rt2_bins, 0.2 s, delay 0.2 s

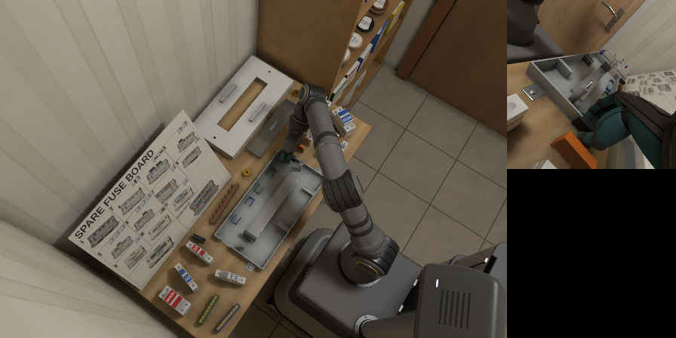R 422 -120 22, -2 3 -100, -4 100 3, 24, tips 12 21 104, 19 57 106, 5 58 105. Base. Camera 221 408 1290, 19 -31 -93, -81 -58 3

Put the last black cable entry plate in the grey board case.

0 128 129 157 129 128 129 179 128 128 128 128 128 128 128 128 128 128 128 128
